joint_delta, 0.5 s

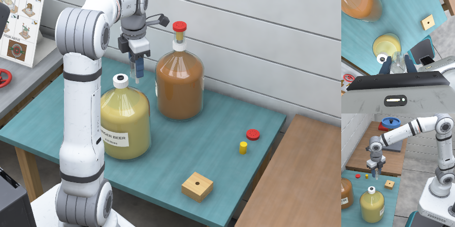R joints -30 12 103 0 64 53, 466 238 356, 0 0 -100, -38 -93 0, 37. Torso joints 453. Camera -419 -737 1353, 54 51 -67, 68 -73 -1

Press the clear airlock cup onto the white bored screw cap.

R429553428498520548491
